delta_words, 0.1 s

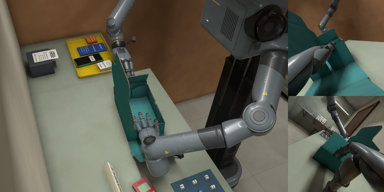R -29 904 1045, 13 88 -45, 26 -47 -84, 96, tips 17 -13 122, 29 105 124, 6 107 125, -13 41 67. L 76 970 737, 1 86 51, 32 48 -82, 26, tips 57 -104 74, 33 -140 100, 6 -153 101, -22 -144 97. Base. Camera 979, 4 70 71, 100 -5 0

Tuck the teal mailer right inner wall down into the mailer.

R left 1 up 5 near 27 tipnear 4 tipright 1 close 2t500505502i500495501m500496500r500500500 L right 1 down 10 near 2 tipright 2 open 1t500500501i500498497m500500501r500502502
